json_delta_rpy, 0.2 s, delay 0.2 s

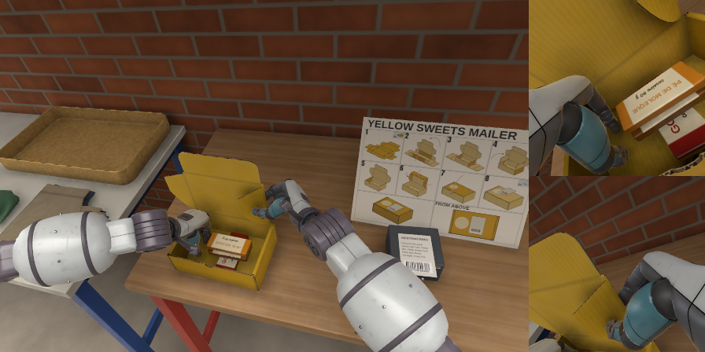R 790 83 159, 1 85 -53, 100 -1 1, 3, tips 21 40 152, 24 73 153, 9 55 86. L 715 258 24, 0 7 -100, -100 -1 -1, 10, tips 21 -37 153, 23 -81 155, 9 -54 93. Base. Camera 264 -197 835, 65 31 -69, 32 -94 -12

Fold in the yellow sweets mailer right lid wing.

{"right": {"position": {"x": 0.4, "y": -0.4, "z": 0.0}, "grip": 0.00, "middle": {"middle_x": 0.0, "middle_y": 0.0, "middle_z": -3.6}}, "left": {"grip": 0.22}}
